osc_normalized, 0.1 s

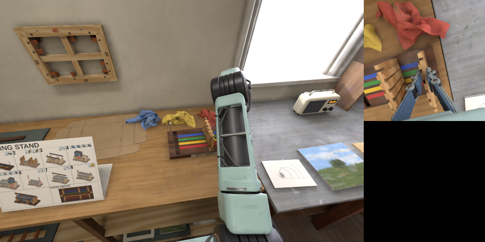R 642 -237 118, 1 -1 -100, -1 -100 1, 15. Base. Camera 3 122 745, 74 -11 -67, -15 -99 0

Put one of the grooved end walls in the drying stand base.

[0.000, 0.000, 0.000, 0.000, 0.000, 0.000, 0.47, 0.000, 0.000, 0.000]
